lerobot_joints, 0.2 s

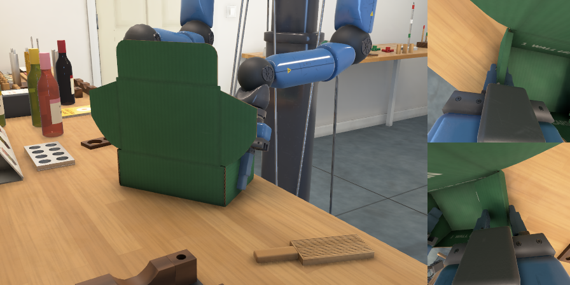R joints -8 1 98 6 -89 8, 473 -137 70, 16 12 -98, 2 -99 -12, 44. L joints -24 -3 92 -12 -66 30, 479 82 26, 43 2 -90, 4 -100 0, 14. Torso joints 771. Base. Camera 1227 413 371, -85 -43 -30, -46 89 0
{"right_j1.pos": -8.2, "right_j2.pos": 0.8, "right_j3.pos": 98.5, "right_j4.pos": 5.5, "right_j5.pos": -88.9, "right_j6.pos": 7.8, "right_grip.pos": 47, "left_j1.pos": -24.4, "left_j2.pos": -3.3, "left_j3.pos": 91.9, "left_j4.pos": -12.4, "left_j5.pos": -66.0, "left_j6.pos": 29.6, "left_grip.pos": 14, "t1.pos": 771.4, "forward.pos": 0.0, "left.pos": 0.0, "turn_left.pos": 0.0}

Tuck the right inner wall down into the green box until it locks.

{"right_j1.pos": -11.6, "right_j2.pos": -2.4, "right_j3.pos": 98.7, "right_j4.pos": -1.5, "right_j5.pos": -79.9, "right_j6.pos": 10.5, "right_grip.pos": 37, "left_j1.pos": -24.6, "left_j2.pos": -3.4, "left_j3.pos": 91.5, "left_j4.pos": -12.4, "left_j5.pos": -64.6, "left_j6.pos": 29.7, "left_grip.pos": 10, "t1.pos": 770.8, "forward.pos": 0.0, "left.pos": 0.0, "turn_left.pos": 0.0}
